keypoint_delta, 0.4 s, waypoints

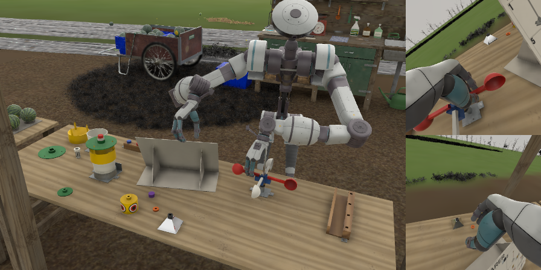R -52 743 1463, 20 93 -31, -85 1 -52, 50, tips 21 23 153, 30 93 154, 6 93 154. L 258 980 1539, -6 100 -2, 41 5 91, 6, tips 22 -45 153, 31 -71 154, 6 -72 154. Base. Camera 1085, 1 45 89, 100 -1 0

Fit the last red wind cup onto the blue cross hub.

R500500500504500502496500498t500500500i500500500m500500500 L500500500502500504498500496t500501500i500499500m500499500 B500500500
